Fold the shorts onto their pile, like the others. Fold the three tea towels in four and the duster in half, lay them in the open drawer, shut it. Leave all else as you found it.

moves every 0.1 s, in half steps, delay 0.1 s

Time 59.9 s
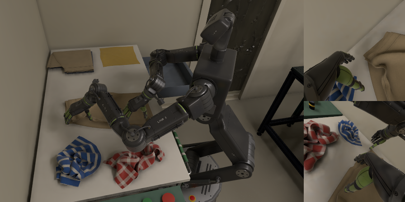C541 R492714464498600500407498464092t515494624i521601625m504602625r487602622l472601604e522676549 L423714459499600500599501511090t515504625i521399626m504398626r487398622l472399604e495680401

R500442542497500506500t500502500i500499500m500499500r500498500l500498501e496436542 L516444513499500504500t500490501i500506501m500502500r500502500
R497446550499500506500t500508501i500497501m500498500e501432549 L518446513499500504500t500501499i500499499m500502500
R496446554497500506500t500502500i500498500m500497500r500498500e508438556 L518446515499500506500t500502499i500499499m500503500r500502500l500501500
R495448562497500506500t500506501i500496500l500499501 L520448517t500501500i500499500l500501501
R494450568497500506500t500499499i500499499m500497500r500498500 L519452519499500504500t500501499i500501499m500502500r500502500l500499500
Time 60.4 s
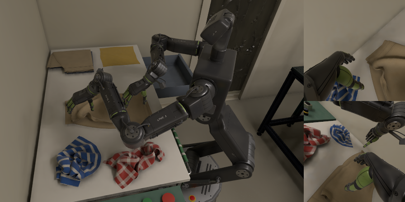C541 R491699477492600497407491465085t515498625i521597626m504599625r487599622l472599605e521659562 L427700463494600500599506510086t515503625i521402626m504401626r487401622l472401605e493675402

R493454576497500508500t500505500i500499500 L521458521499500504500t500494501i500502500l500501501
R490458579499500508500t500497499m499499500r500498500l500499501 L521460521499500506500t500501499i500501499m500502500r500502500l500501500
R489462585499500506500t500499500m499499500 L523464522499500506500t500496500i500501500m500503500l500503501
R489466591497500506500t500499500r500498500l500499500 L523468522499500504500t500489501i500505501m500505500r500502500l500502501
R486472597497500506500i500499500m500498500r500498500e559498581 L525474524499500504500t500499500i500501500m500501500
